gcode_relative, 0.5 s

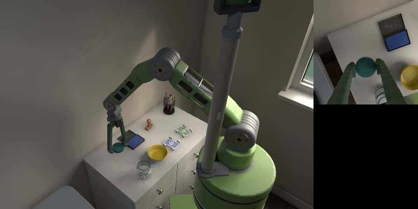R 351 554 127, 1 1 -100, 54 -84 0, 65. Camera -746 409 1299, 78 -5 -63, -6 -100 1

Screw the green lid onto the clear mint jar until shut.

G91 G1 X-75.1 Y-96.6 Z14.2 A-0.3 B0.2 C12.4 S56.6
